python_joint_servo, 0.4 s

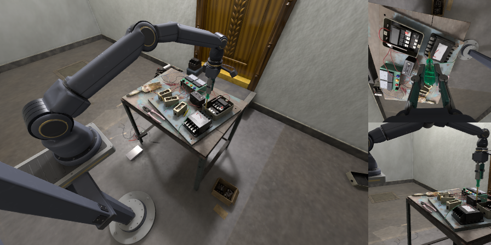R joints 3 65 -21 46 21 73 57, 690 -105 269, -1 1 -100, -97 -25 0, 20. Camera 166 -408 721, 47 43 -77, 68 -74 0
arm.servo_j([0.046, 1.132, -0.373, 0.800, 0.367, 1.267, 0.989])
arm.gripper.move(0.020)

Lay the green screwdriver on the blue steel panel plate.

arm.servo_j([-0.084, 0.968, -0.367, 1.112, 0.487, 1.159, 1.099])
arm.gripper.move(0.001)
